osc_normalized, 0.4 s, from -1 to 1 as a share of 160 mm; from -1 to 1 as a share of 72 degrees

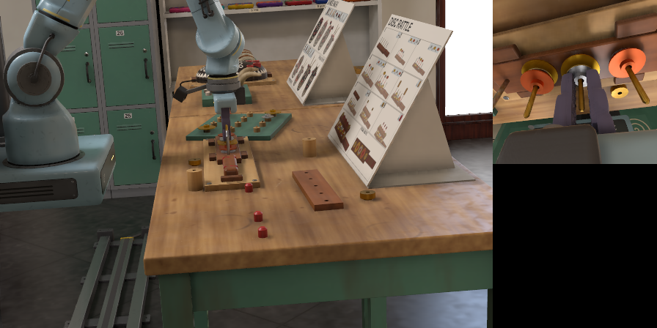R 440 -2 51, 0 0 -100, 0 -100 0, 12. Base. Camera 392 -1677 405, 5 97 -25, 100 -7 -6

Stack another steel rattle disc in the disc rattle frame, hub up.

[0.000, 0.000, 0.000, 0.000, 0.000, 0.000, 0.24, 0.000, 0.000, 0.000]
